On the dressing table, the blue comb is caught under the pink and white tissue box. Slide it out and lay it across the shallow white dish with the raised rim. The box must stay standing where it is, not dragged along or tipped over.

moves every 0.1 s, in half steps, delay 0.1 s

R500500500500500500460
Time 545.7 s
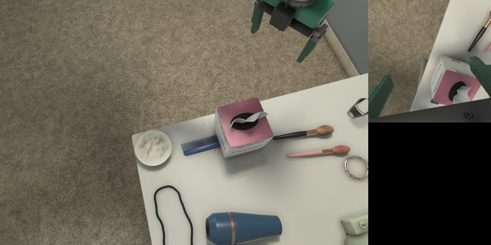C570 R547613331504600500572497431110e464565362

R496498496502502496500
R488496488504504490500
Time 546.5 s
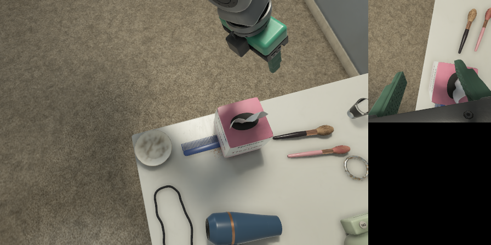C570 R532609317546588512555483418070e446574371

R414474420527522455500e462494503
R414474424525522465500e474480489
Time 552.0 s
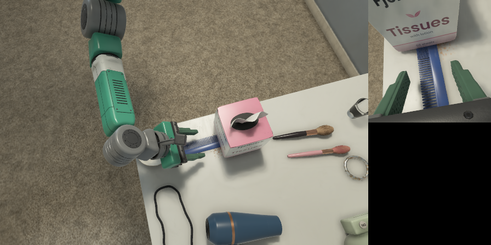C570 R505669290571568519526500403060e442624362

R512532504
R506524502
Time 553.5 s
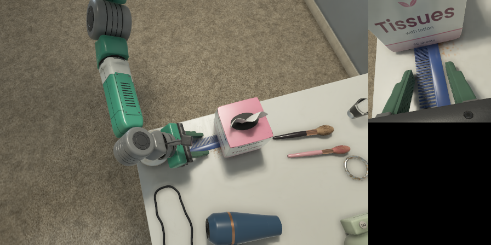C570 R507674290571568519526500403041e444626363

R500502500500502500495
hold
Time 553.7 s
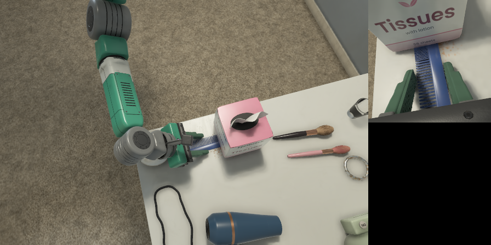C570 R507674290571568519526500403039e444626363

R500502500500500500500
hold
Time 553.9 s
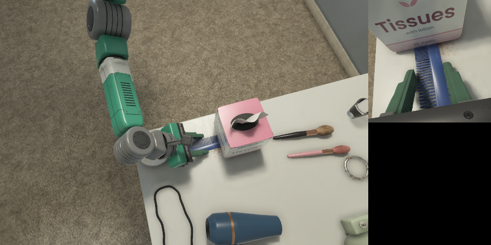C570 R507674290571568519526500403039e444626363

R500502502500500502495
hold
R500502502500500500500
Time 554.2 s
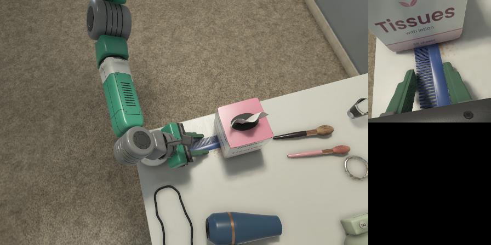C570 R507674290571568518525500403039e444626363

hold
hold
R500496500498500504500
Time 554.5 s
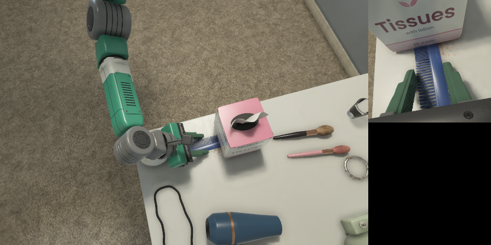C570 R507674290571568518525500403039e444626363

R500490502498500510500
R502480502494500520500
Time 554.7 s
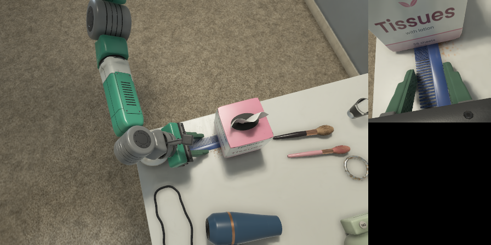C570 R507673290569570518525500403039e444626363

R504472500493500528500e486486492
R508466502491500534500
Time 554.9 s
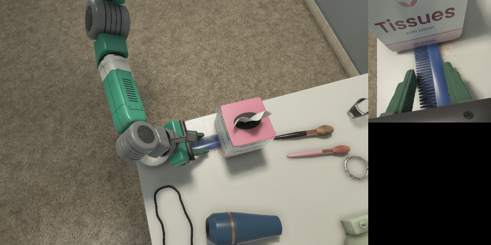C570 R507670290562577516525500403039e442625363

R506464500491500534500
R492466498493500532500
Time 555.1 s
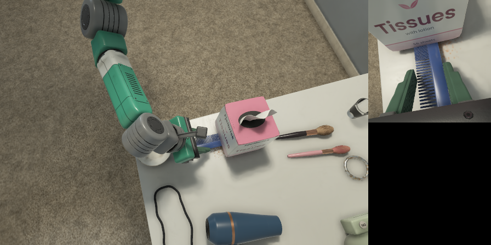C570 R508667290553584513525499403039e441623361

R474472493493498530500
R456480489494498522500
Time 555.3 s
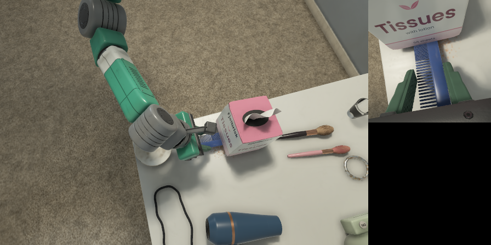C570 R506664290544589511525500403039e441621360

R448488487498500512500
R444496487500500504500
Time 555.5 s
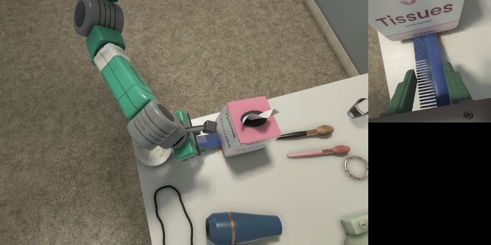C570 R501663289539592510526500403039e439619359

R446500485500500502500
R446500485
